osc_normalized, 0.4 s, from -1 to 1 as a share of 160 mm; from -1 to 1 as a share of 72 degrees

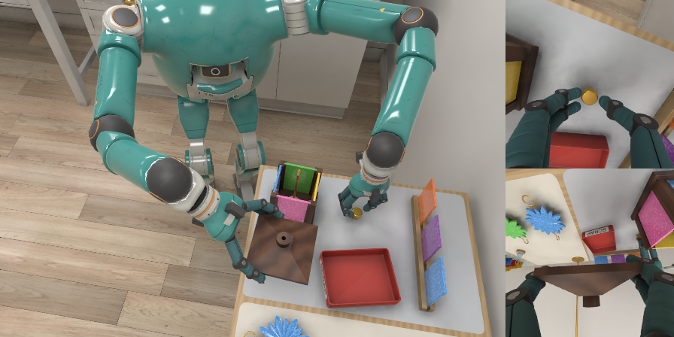R 716 21 976, 29 66 -69, -91 41 0, 110, tips 0 -65 145, 12 60 146, -12 63 147. L 595 283 822, 1 0 -100, 6 100 0, 25, tips 0 22 146, 12 -19 147, -12 -20 146. Base. Camera 1018 -67 1691, -55 11 -83, 17 98 1

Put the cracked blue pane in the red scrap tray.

[0.002, 0.001, 0.003, -0.001, 0.000, 0.007, -0.50, 0.000, 0.000, 0.000, 0.000, 0.000, 0.000, 0.000, 0.000, 0.000, -0.249, -0.111, 0.504, -0.041, -0.114, -0.075, 0.55, 0.000, 0.000, 0.000, 0.000, -0.014, 0.000, 0.000, -0.007, 0.001, 0.000, 0.000, 0.000]
